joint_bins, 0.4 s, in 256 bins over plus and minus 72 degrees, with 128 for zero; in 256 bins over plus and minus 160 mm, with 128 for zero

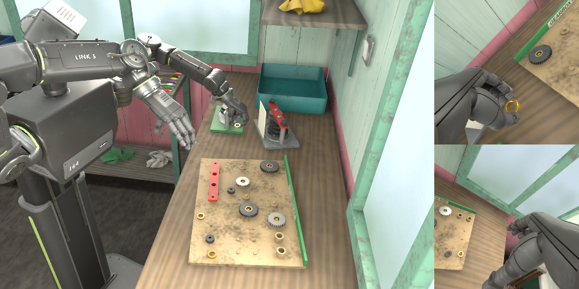R joints 153 17 -113 109 110 -69 82, 424 8 416, 0 0 -100, 100 0 0, 81, tips 13 -10 103, 18 89 104, 3 90 105, -11 90 102, -24 88 86. L joints 74 114 -92 113 74 -37 25, 350 550 129, 0 -1 -100, -96 -28 0, 20, tips 13 -22 105, 20 -55 105, 5 -55 105, -8 -35 49, -18 -34 44. Torso joints 750. Base. Camera 836 -567 883, -38 73 -57, 89 46 0

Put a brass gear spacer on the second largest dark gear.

128 128 128 129 127 129 129 255 128 128 128 128 128 128 128 128 128 128 128 128 128 128 128 138 134 123 102 164 123 78 15 128 127 127 128 128 128 128 129 128 128 128 127 128 128 128 130 128 128 128
